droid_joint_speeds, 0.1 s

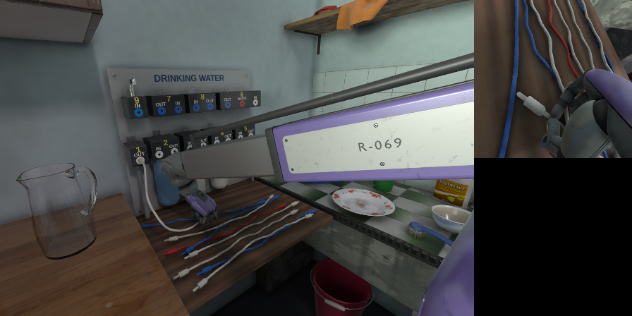R joints -12 74 266 -16 -91 152, 736 84 22, 25 11 -96, -69 -68 -25, 0, tips 17 40 104, 20 54 103, 7 32 75, -8 28 68, -17 30 59. Torso joints 708. Base. Camera 128 370 462, 77 -56 -31, -60 -80 -3

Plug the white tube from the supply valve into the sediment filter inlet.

[0.11, 0.11, -0.035, 0.44, 0.05, -0.34, 1.00, 0.000, 0.000, 0.000, 0.000, 0.000, 0.000, 0.000, 0.008, -0.012, 0.000, -0.003, -0.009, 0.000, 0.000, 0.000, 0.000, 0.000, 0.000, 0.00]
